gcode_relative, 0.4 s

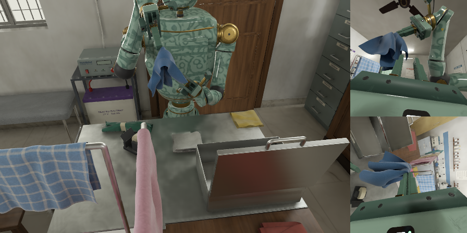R 564 -87 498, 83 21 -52, 53 0 85, 2. L 489 -43 362, 30 -61 74, -89 -45 -1, 27. Base. Camera 1332 -43 769, -81 0 -59, 2 100 -3

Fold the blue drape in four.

T1 G91 G1 X0.0 Y0.0 Z0.0 A0.0 B0.0 C0.0 S2.8
T2 G91 G1 X8.2 Y-18.0 Z20.5 A-0.3 B-0.3 C1.1 S27.2
